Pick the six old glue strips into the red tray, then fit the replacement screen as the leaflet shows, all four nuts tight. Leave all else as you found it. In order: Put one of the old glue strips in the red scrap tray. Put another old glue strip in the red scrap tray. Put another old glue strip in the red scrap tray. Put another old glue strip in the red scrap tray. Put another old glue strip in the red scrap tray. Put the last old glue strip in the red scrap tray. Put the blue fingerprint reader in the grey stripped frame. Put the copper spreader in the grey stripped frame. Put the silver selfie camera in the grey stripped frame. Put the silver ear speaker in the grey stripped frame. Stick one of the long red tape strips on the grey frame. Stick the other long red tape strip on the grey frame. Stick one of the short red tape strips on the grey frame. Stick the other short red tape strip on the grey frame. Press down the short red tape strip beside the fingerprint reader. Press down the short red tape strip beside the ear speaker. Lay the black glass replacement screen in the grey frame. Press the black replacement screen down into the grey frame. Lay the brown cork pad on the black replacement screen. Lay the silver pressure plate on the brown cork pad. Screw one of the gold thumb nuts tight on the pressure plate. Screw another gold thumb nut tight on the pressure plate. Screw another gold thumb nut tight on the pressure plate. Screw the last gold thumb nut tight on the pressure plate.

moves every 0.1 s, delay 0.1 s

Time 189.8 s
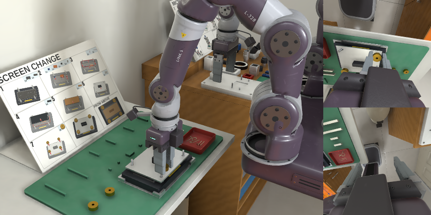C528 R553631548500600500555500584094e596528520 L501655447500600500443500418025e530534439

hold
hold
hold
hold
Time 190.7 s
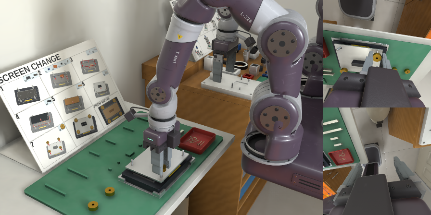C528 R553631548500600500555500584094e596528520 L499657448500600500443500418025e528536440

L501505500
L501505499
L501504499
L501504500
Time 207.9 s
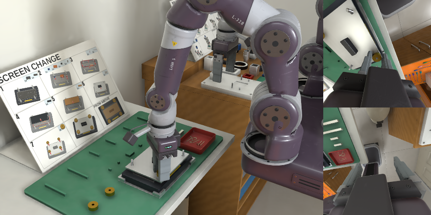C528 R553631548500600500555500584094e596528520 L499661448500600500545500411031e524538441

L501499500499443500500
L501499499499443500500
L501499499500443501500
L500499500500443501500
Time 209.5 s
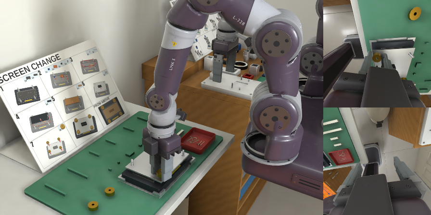C528 R553631548500600500555500584094e596528520 L499661448501600500425501566031e524539441

L501499500500443501500
L501499500500443500500
L501499500500443500500
L501500500500443500500
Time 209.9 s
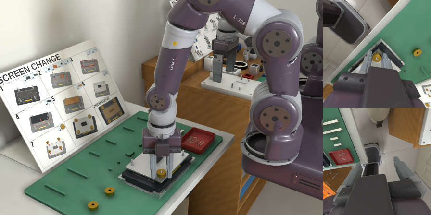C528 R553631548500600500555500584094e596528520 L500661448501600500401500484031e524538441

L501500500500443501500
L500499499500448501489
L500499499500468500500
L501499500500489500500
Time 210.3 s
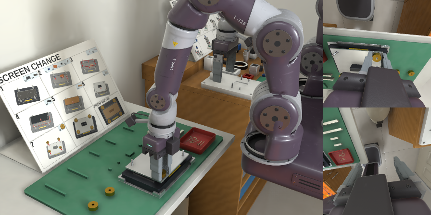C528 R553631548500600500555500584094e596528520 L500661448500600500443500418025e524539441

hold
hold
L500499500500501500493
L500499500500500500504
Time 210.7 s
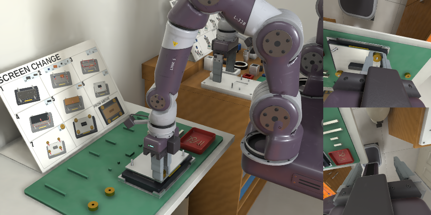C528 R553631548500600500555500584094e596528520 L500661448500600500446500416025e525539441

hold
hold
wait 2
L500499499500525500500
L500499499500549500500
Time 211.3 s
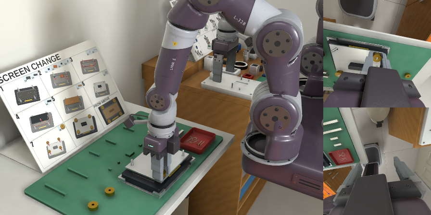C528 R553631548500600500555500584094e596528520 L500661448500600500442500419025e524539441

L500499500500557500500
L500499500500558500500
L501499500500558500500
L501499500500557500500
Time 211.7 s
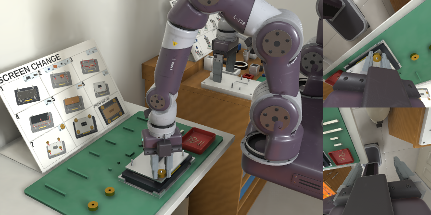C528 R553631548500600500555500584094e596528520 L500661448500600500400500492025e524539441

L501499500500557500500
L501499500500557500500
L501499500500557500500
L501499499500557500500
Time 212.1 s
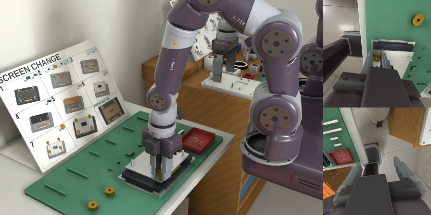C528 R553631548500600500554500584094e596528520 L500661448500600500430500572025e524538441

L501499499500557499500
L501500500500557499500
L501500500500557500500
L501500499500557500500
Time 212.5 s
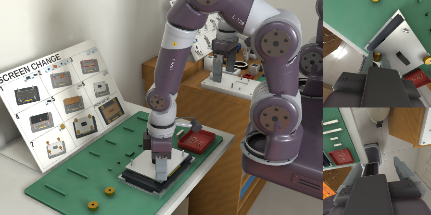C528 R553631548500600500555500584094e596528520 L500661448500600500511500599025e524538441

L501500499500557500500
L501500499500557500500
L501500499500557500500
L501500499500557500500
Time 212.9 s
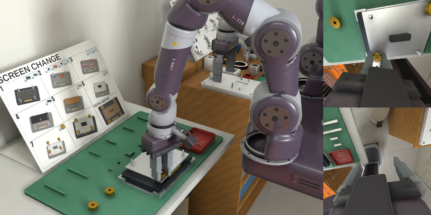C528 R553631548500600500555500584094e596528520 L500661448500600500584500555025e524538441

L501500499500557500500
L501500499500557500500
L501500499500557500500
L500500499500557500500
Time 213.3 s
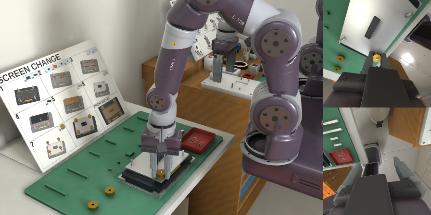C528 R553631548500600500555500584094e596528520 L500661448500600500596500471025e524538441

L500500499500557500500
L500500499500557500500
L500500499500557500500
L500500499500553500510
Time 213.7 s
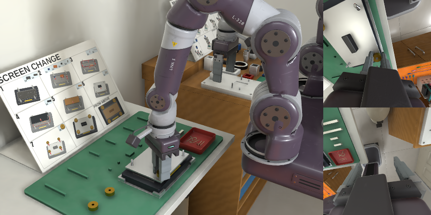C528 R553631548500600500555500584094e596528520 L500661448500600500538500407025e524539441

L500500499500533500507
L500499500500507500500
L501499500500477501500
L501499500500454501500
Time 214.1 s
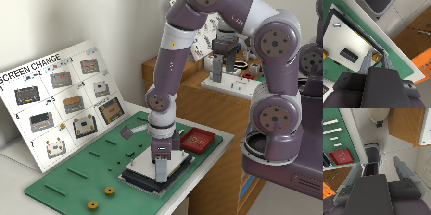C528 R553631548500600500554500584094e596528520 L499661448500600500506500400032e523539441

L501499500500444500500
L501499500500443500500
L501500500500443500500
L500499500500443500500
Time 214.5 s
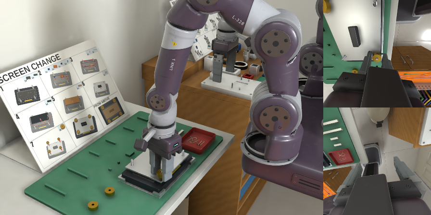C528 R553631548500600500555500584094e596528520 L500661448500600500578500438032e524539441

L500499499500443500500
L501499499500443500500
L501500500500443500500
L501500500500443500500
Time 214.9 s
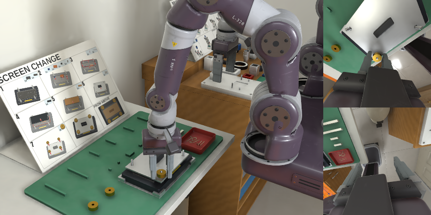C528 R553631548500600500555500584094e596528520 L499661448500600500598500521032e524539441

L501499500500443500500
L501499500500443500500
L501499500500443500500
L501499500500443500500
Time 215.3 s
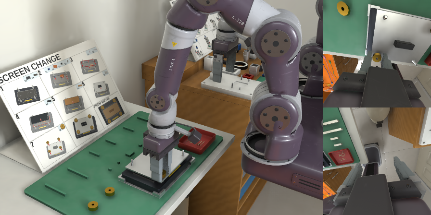C528 R553631548500600500555500584094e596528520 L499662448500600500546500589032e524539441

L501499500500443500500
L500499499500443500500
L500500499500443501500
L501500500500443501500
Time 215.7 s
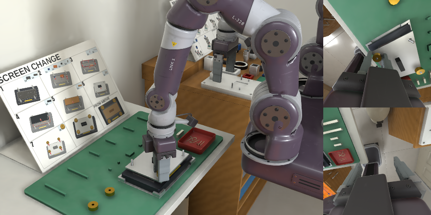C528 R553631548500600500555500584094e596528520 L499661448500600500460501592032e524539441

L501499500500443500500
L501499500500443500500
L501499500500443500500
L501499500500443501500
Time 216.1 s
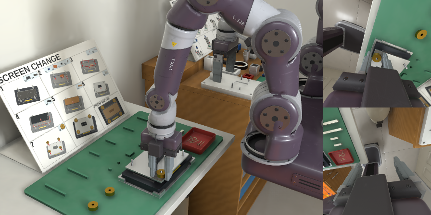C528 R553631548500600500555500584094e596528520 L499662448501600499404501528032e524539441

L501499500500443501500
L501500500500443501500
L501500499500443500500
L501499500500447500483
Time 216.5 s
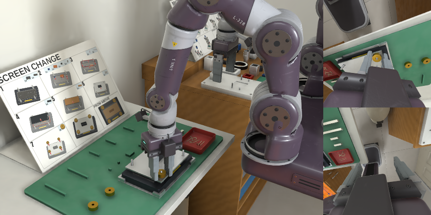C528 R553631548500600500555500584094e596528520 L500662448500600499417500444032e524539441

L500499500500468501500
L500499500500489501500
hold
hold
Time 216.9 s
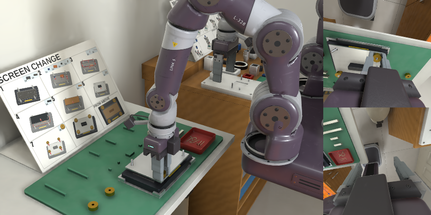C528 R553631548500600500555500584094e596528520 L500662448500600500446500416023e524539441

L500499500500501500500
hold
hold
L500499500500524500500
L500499500500547500500
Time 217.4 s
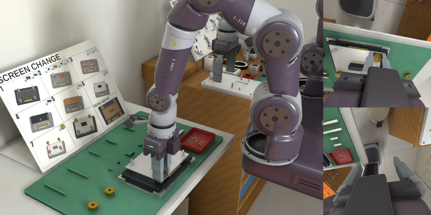C528 R553631548500600500555500584094e596528520 L500662448500600500446500416023e524539441

L500499500500554500500
L500499500500555500500
L500499500500555500500
L500499500500554500500
